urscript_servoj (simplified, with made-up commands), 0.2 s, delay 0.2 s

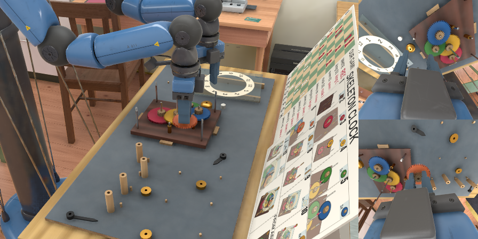R joints -7 25 81 -1 -107 -3, 573 -164 129, 0 0 -100, 17 -98 0, 20. L joints -17 28 75 1 -103 -25, 568 45 119, -1 -1 -100, -68 -74 1, 50. Torso joints 801. Base. Camera 822 -965 685, -26 79 -56, 95 31 0
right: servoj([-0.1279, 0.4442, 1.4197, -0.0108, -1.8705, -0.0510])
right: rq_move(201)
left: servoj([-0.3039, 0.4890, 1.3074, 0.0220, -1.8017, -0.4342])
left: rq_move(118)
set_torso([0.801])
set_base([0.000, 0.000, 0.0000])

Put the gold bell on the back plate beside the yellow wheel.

right: servoj([-0.2834, 0.4791, 1.3393, -0.0057, -1.8281, 0.1061])
right: rq_move(255)
left: servoj([-0.2442, 0.4507, 1.2089, 0.0128, -1.6695, -0.7901])
set_base([0.000, 0.000, -0.0002])
